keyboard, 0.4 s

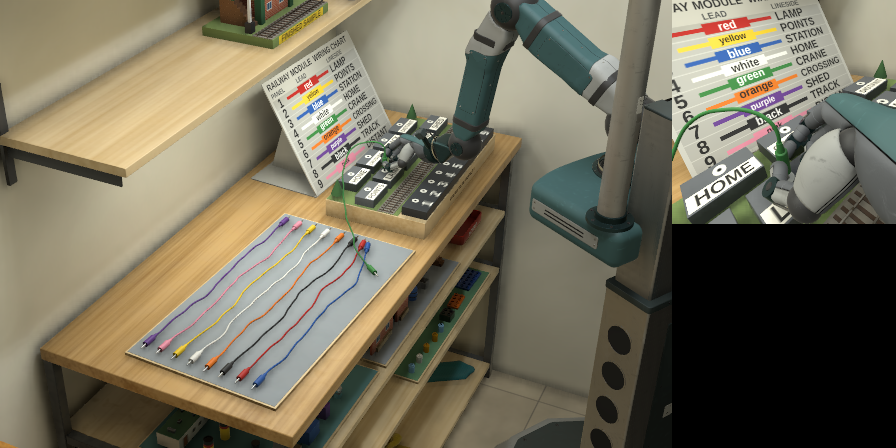R 113 1202 2242, -78 62 -5, -11 -6 99, 1, tips 19 34 106, 19 56 108, 7 45 63. Base. Camera 2102, 0 52 85, 100 0 0

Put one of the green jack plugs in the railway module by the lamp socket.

> f3 x1 thumb 0 3 -2 index 1 -3 -2
